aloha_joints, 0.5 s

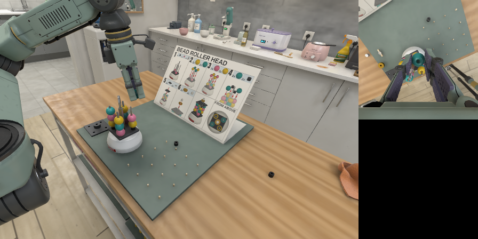R joints -74 108 50 117 57 104 -20, 578 32 225, 15 -10 -98, -60 -80 -1, 27. Torso joints 602. Base. Camera 241 -349 470, 69 44 -57, 57 -82 6
[-1.284, 1.887, 0.879, 2.041, 0.999, 1.818, -0.346, 0.22, 0.602, 0.000, 0.000, 0.000]

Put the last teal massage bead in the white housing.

[-1.372, 1.863, 0.897, 2.093, 0.998, 1.788, -0.290, 0.18, 0.602, 0.000, 0.000, 0.000]
